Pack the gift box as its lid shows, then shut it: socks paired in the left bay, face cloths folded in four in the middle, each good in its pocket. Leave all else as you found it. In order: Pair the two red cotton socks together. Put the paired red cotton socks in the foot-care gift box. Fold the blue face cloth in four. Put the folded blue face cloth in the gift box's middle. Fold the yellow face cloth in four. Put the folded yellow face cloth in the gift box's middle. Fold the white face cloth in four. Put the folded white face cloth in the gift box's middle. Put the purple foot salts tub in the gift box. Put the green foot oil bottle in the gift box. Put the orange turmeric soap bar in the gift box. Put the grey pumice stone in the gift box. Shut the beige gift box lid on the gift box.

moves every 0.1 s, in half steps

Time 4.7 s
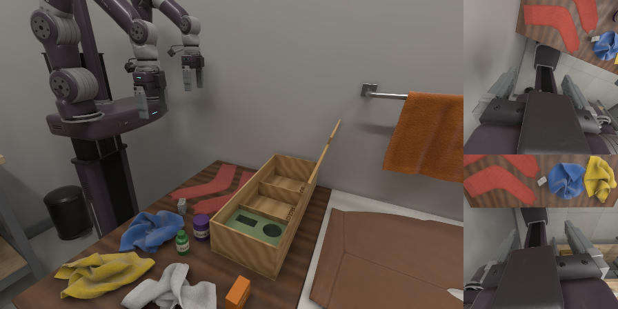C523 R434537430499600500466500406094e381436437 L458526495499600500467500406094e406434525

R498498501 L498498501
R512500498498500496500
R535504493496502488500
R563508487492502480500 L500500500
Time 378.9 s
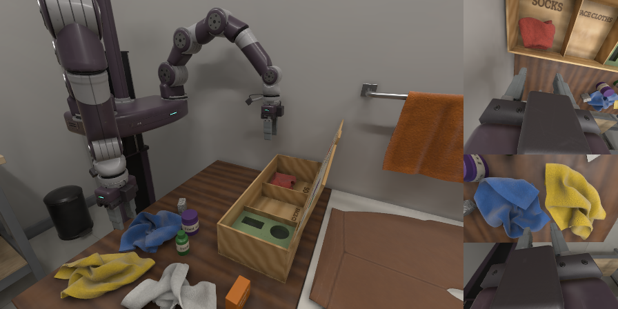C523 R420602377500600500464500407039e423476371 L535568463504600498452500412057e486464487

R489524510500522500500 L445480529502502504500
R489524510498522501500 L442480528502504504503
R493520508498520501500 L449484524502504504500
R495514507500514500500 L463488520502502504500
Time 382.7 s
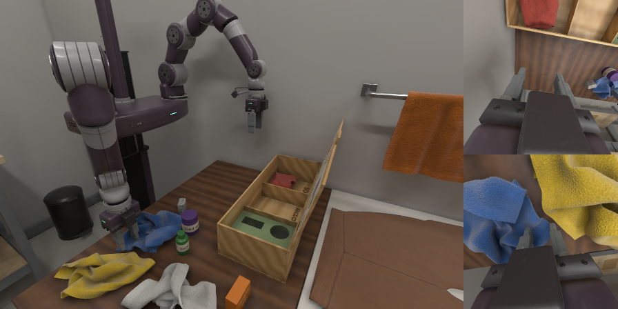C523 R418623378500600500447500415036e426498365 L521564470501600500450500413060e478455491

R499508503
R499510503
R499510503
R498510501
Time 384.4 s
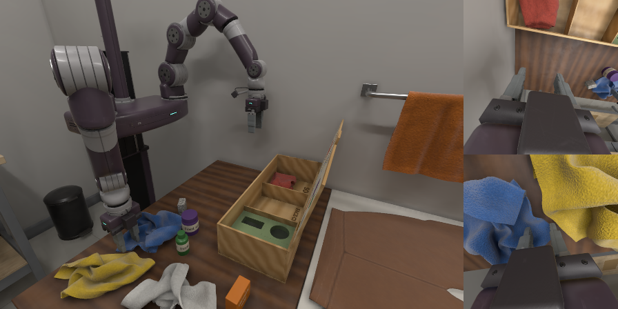C523 R418624378500600500447500415036e426499364 L521564470501600500450500413060e478455491

R501502506500500500490
R505500509500500500490
R506500511
R506502511500500500494
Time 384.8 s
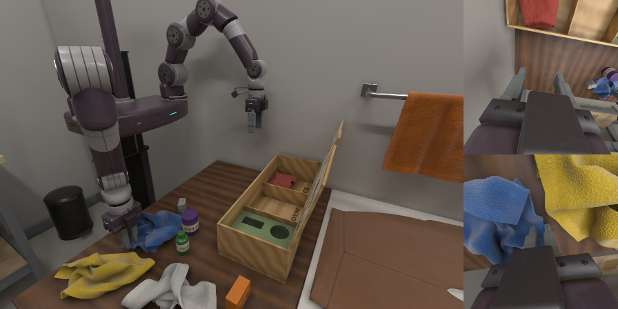C523 R419624379500600500447500415017e427500365 L521564470501600500450500413060e478455491

R504502512
R504502512500500500494
R504502512500500500494
R503502510
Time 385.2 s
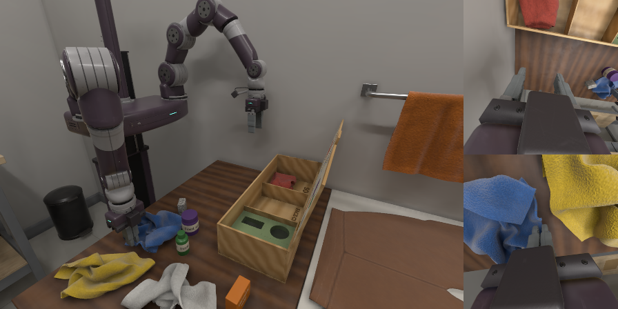C523 R420624380500600500447500415007e429500367 L521564470501600500450500413060e478455491

R502502508
hold
hold
hold
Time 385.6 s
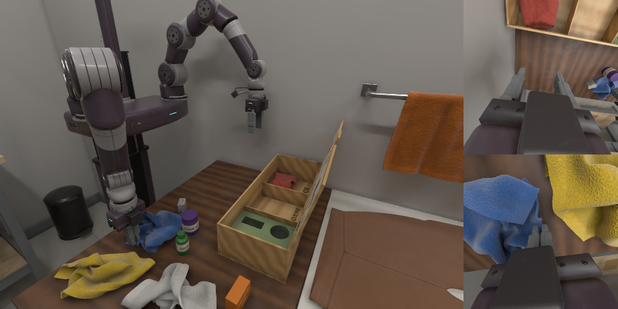C523 R420624381500600500447500415007e430500367 L521564470501600500450500413060e478455491

R500484504
R503462505
R506440508499498498500
R507424510
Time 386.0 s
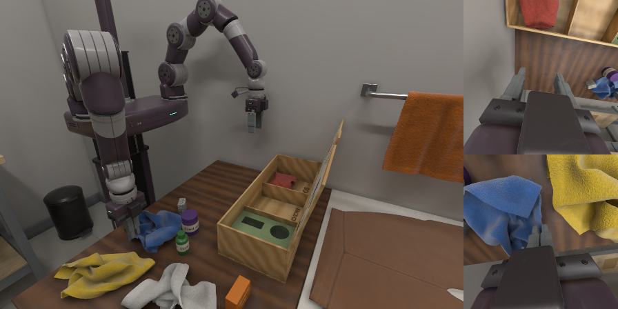C523 R421616382500600500448500415006e430493369 L521564470501600500450500413060e478455491

R507418510500496500500
R508418507500496500500
R508416507500492500500
R508416507502488499500
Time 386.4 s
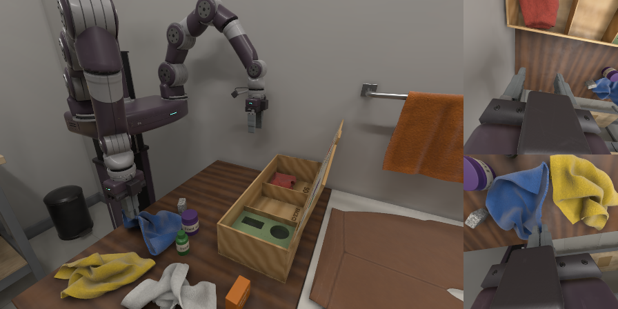C523 R423598383500600499452500412006e429475376 L521564470501600500450500413060e478455491

R509416504502484499500
R507416505500482500500
R507416505501482502500
R507416505501482502500
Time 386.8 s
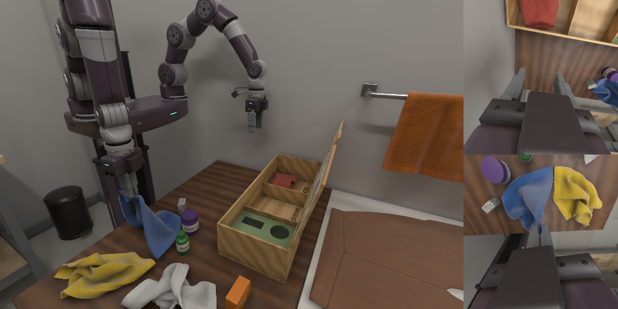C523 R425581384500600500463500407006e422456387 L521564470501600500450500413060e478455491

R507418505500480500500
R507416505500480500500
R510418506500482500500
R510420506500482500500
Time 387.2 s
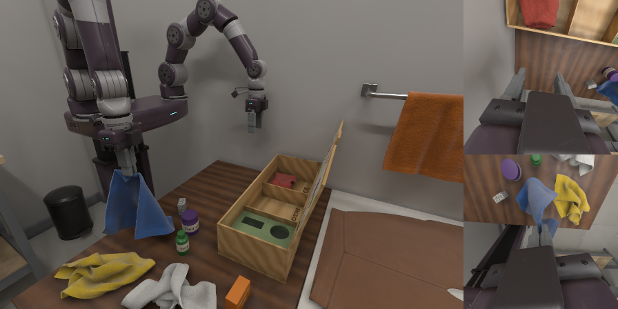C523 R427564385501600499476499403006e413442400 L521564470501600500450500413060e478455490

R512422510501478502500
R515426512503474501500
R520430517502470499500e457476556
R523434517500468500500e462482552
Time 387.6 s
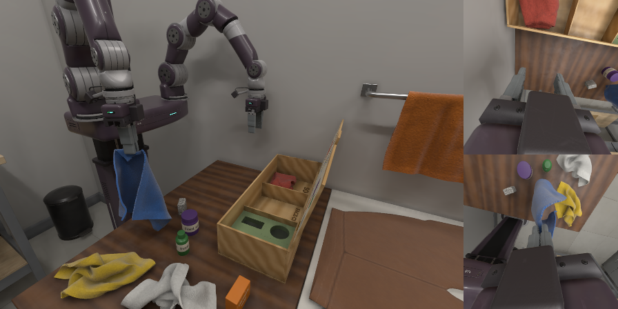C523 R431550388501600500494500400006e403435413 L521564470501600500450500413060e478455491

R525436518500466500500e467486544
R527438522500464500500e475488538
R530446527500464500500e480492531
R534456530500466500500e489496522
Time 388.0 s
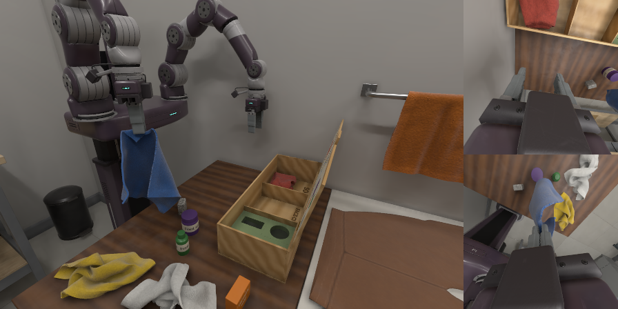C523 R436539392500600499516499401006e397432422 L521564470501600500450500413060e478455491

R542466537502466499500e499498516
R551472546502466499500
R558482555500466500500
R560492559500468500500
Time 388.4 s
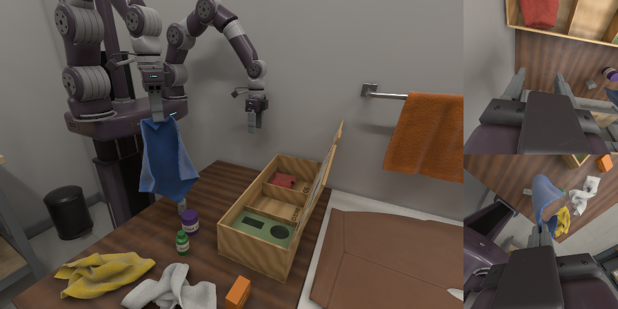C523 R448533402500600499542499409006e398432425 L521564470501600500450500413060e478455491

R560498559502468499500
R559500557502470499500
R557500558502470499500
R557498558502470499500
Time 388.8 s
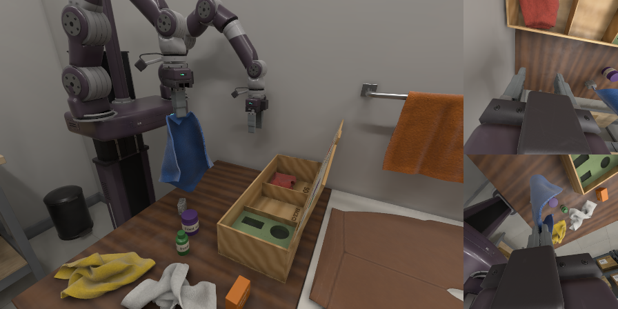C523 R460534414500600499561500421006e406434426 L521564470501600500450500413060e478455491

R559498557501468497500
R556500554501470497500
R546500544502476499500
R532498531502482499500
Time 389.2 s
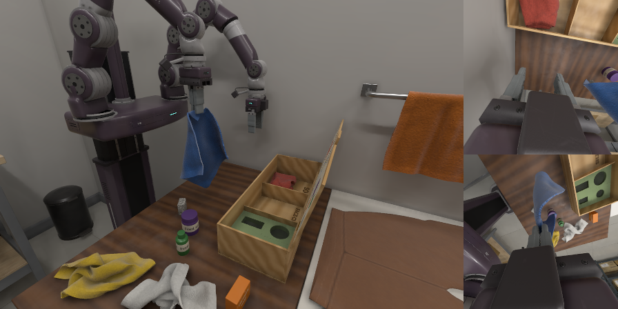C523 R471533424499600499575500433006e414436429 L521564470501600500450500413060e478455491

R516498517
hold
hold
hold
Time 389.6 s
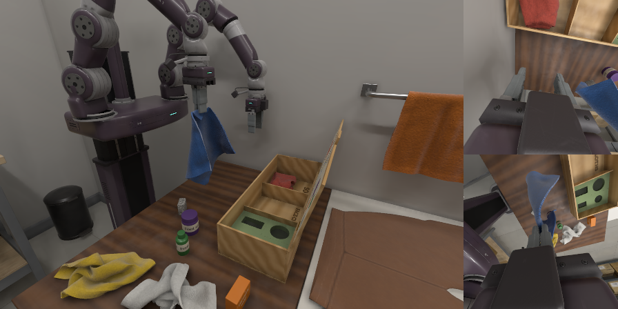C523 R472533425500600500576500435006e415437429 L521564470501600500450500413060e478455491

hold
hold
R497500499
hold
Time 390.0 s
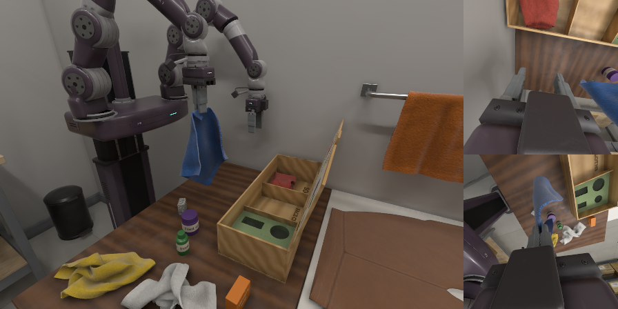C523 R472534425500600500576500435006e415437429 L521564470501600500450500413060e478455491

hold
R496498500
hold
hold
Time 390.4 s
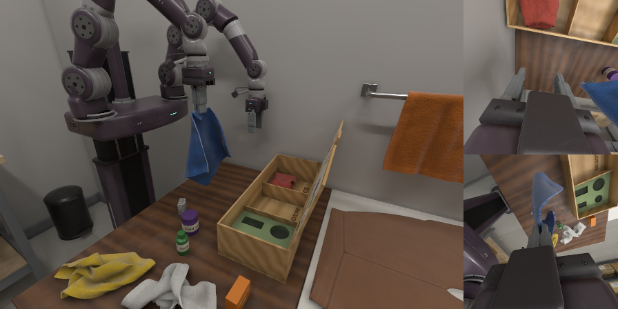C523 R472534425500600500576500435006e415437429 L521564470501600500450500413060e478455491

hold
hold
hold
hold
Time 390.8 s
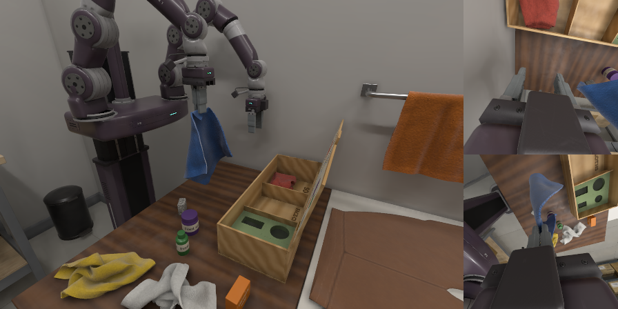C523 R472534425500600500576500435006e415437429 L521564470501600500450500413060e478455491

hold
hold
hold
hold
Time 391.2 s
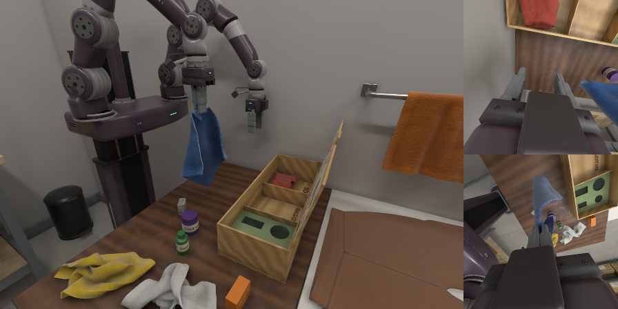C523 R472534425500600500576500435006e415437429 L521564470501600500450500413060e478455491

hold
hold
hold
hold
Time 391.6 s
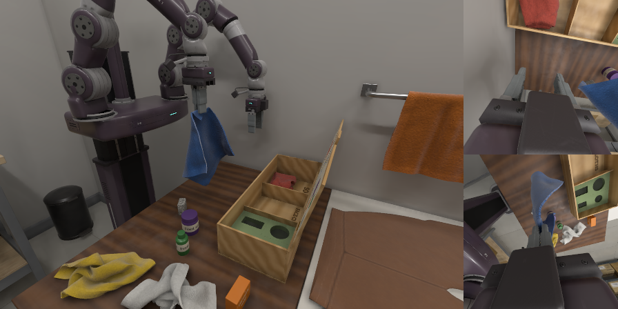C523 R472534425500600500576500435006e415437429 L521564470501600500450500413060e478455491

hold
hold
hold
hold
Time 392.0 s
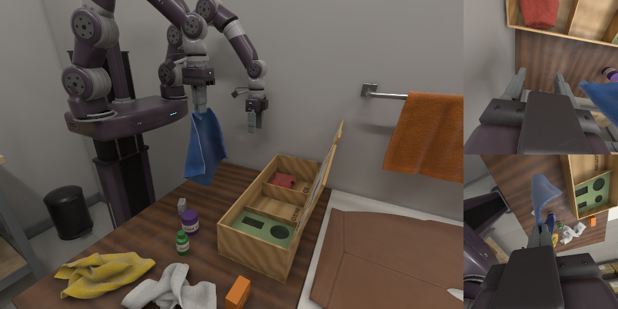C523 R472534425500600500576500435006e415437429 L521564470501600500450500413060e478455491

hold
hold
hold
hold
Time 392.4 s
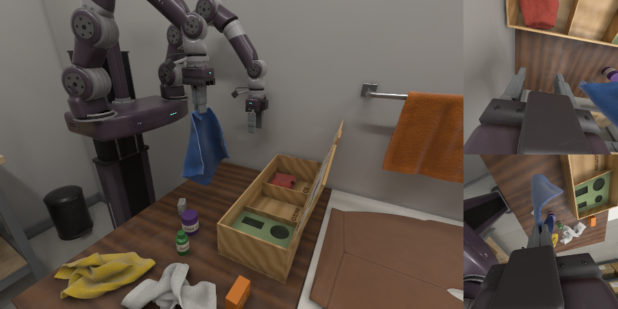C523 R472534425500600500576500435006e415437429 L521564470501600500450500413060e478455491

hold
hold
hold
hold
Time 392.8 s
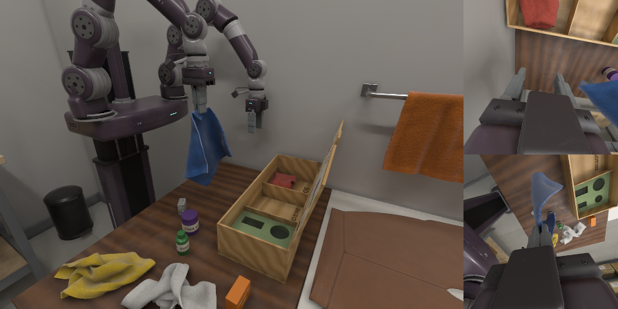C523 R472534425500600500576500435006e415437429 L521564470501600500450500413060e478455491

hold
hold
hold
hold
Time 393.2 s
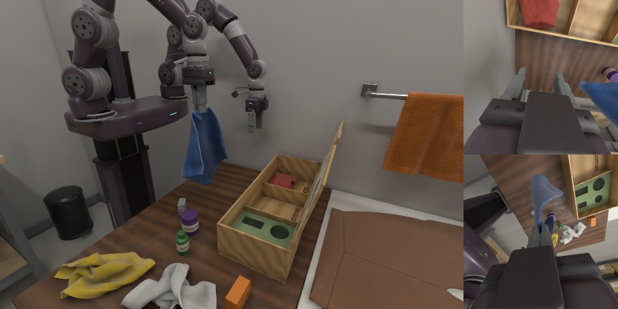C523 R472534425500600500576500435006e415437429 L521564470501600500450500413060e478455491

hold
hold
hold
hold
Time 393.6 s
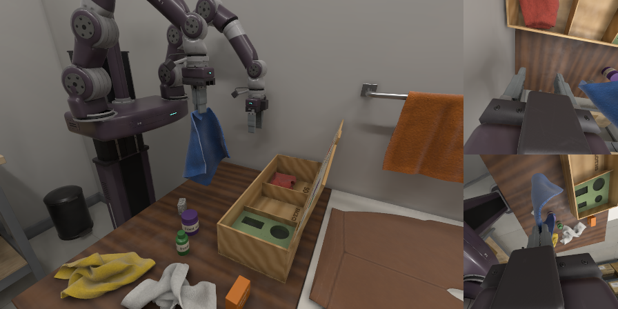C523 R472534425500600500576500435006e415437429 L521564470501600500450500413060e478455491

hold
hold
hold
hold
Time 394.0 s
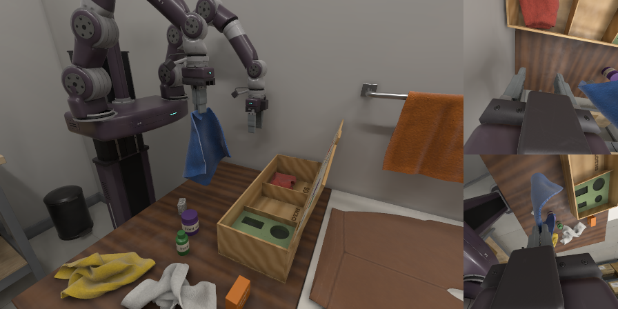C523 R472534425500600500576500435006e415437429 L521564470501600500450500413060e478455491

hold
hold
hold
hold
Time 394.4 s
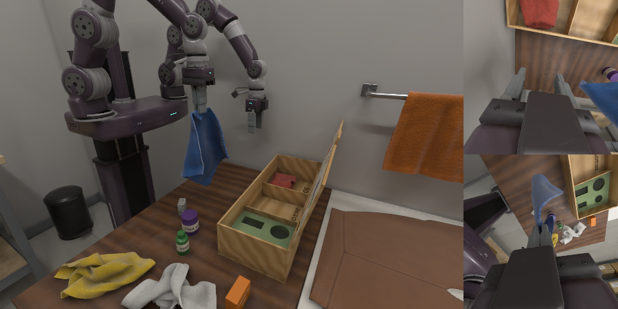C523 R472534425500600500576500435006e415437429 L521564470501600500450500413060e478455491

hold
hold
hold
hold
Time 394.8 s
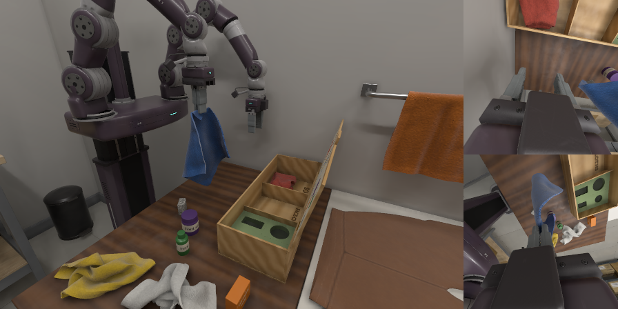C523 R472534425500600500576500435006e415437429 L521564470501600500450500413060e478455491

hold
hold
hold
hold
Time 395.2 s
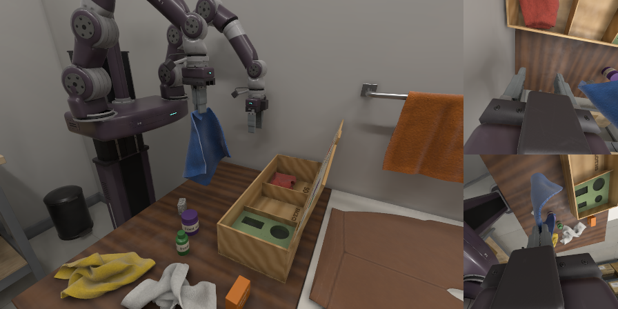C523 R472534425500600500576500435006e415437429 L521564470501600500450500413060e478455491

hold
hold
hold
hold
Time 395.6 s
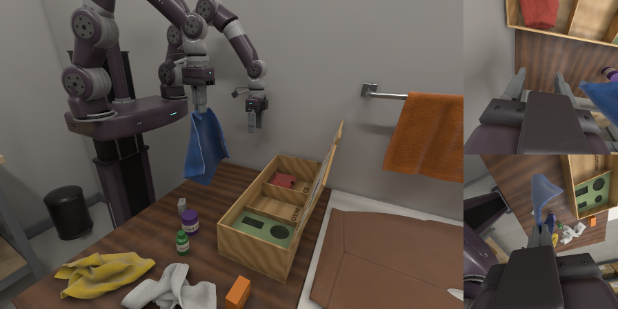C523 R472534425500600500576500435006e415437429 L521564470501600500450500413060e478455491

hold
hold
hold
R500498500500508500500 L496498500499500498500
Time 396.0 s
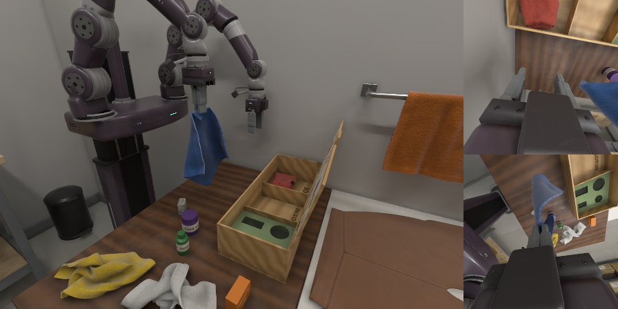C523 R472534425500600500576500435006e415437429 L521564470501600500450500413060e478455491

R500500500500518500500 L493498499
R501500502500528500500 L488498499498500496500
R503500501500534500500 L488496499497500495500
R503500501500538500500 L488496499497500495500
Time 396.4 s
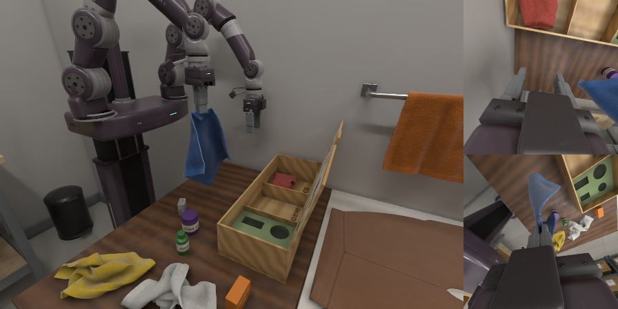C523 R473534425500600500561500420006e416437429 L520563470504600498450500413060e476454491

R503500501499538498500 L488498499497500495503
R503500501499538498500 L488498499497502495500
R503500501502538499500 L488496499497502495500
R503500501502536499500 L488496499497500495500
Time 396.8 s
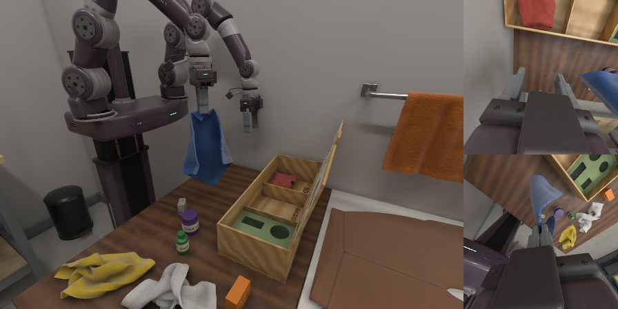C523 R474534425500600500536500407006e417438429 L518563470507600496450500414063e474452492

R503502501500536500500 L488498499497500495500
R503502501500536500500 L488498499497500495500
R503500501500538500500 L488498499498500496500
R503500501500538500500 L488496499498500496500
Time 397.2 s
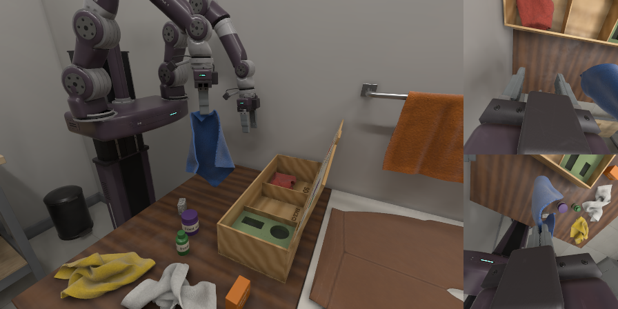C523 R475535425500600500510500401006e418438429 L516563469511599495450501414063e471451492

R503500501500538500500 L488496499497500495503
R503500501502538499500 L488496499497500495500
R503500501501538497500 L488498499497502495500
R503500501499538498500 L487498500497502495500
